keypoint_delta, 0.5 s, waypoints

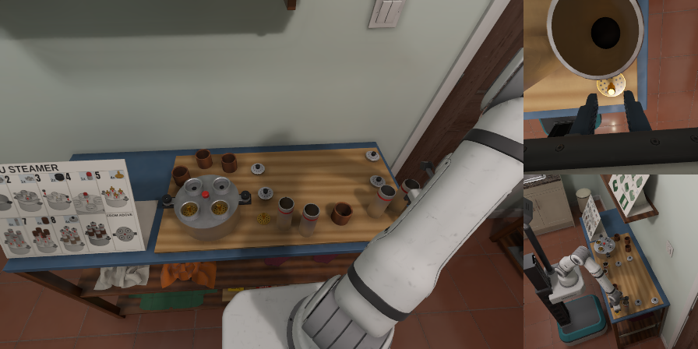R 476 676 395, 0 100 0, 100 0 5, 32. Base. Camera 753, 0 77 64, 100 0 0

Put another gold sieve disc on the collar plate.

R501533502 B500500500
